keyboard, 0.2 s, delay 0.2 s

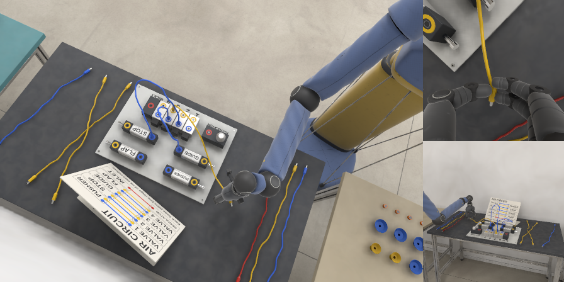R 198 1198 168, -4 100 -4, 94 5 34, 1, tips 0 -14 157, 15 5 160, -15 13 160. Base. Camera 1251, 10 94 32, 99 -10 0

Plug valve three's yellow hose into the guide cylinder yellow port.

> a6 r13 w8 k2 q6 j5 x1 thumb 0 1 0
